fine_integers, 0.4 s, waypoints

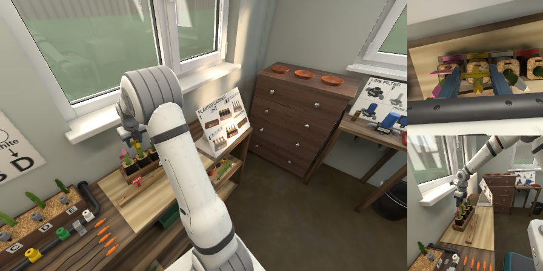R 680 16 187, 28 4 -96, 11 -99 -1, 45. Camera -7 100 730, 63 -45 -64, -59 -81 0
67980,1574,18680,-30845,-1744,-4376,4522

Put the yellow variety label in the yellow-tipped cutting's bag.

67986,1268,18539,-30892,-1815,-4325,3711
